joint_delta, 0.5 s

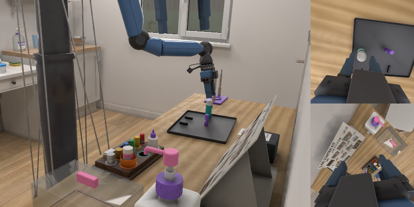R joints -11 60 58 0 -109 33, 731 -84 483, 15 3 -99, -36 -93 -8, 94. L joints 57 9 81 8 -79 -38, 349 576 128, 21 8 -98, 34 -94 0, 44. Torso joints 845. Base. Camera 1193 -606 517, -69 66 -30, 68 73 4

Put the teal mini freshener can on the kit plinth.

R500500501500500500500 L499509424502566491500 B500500500
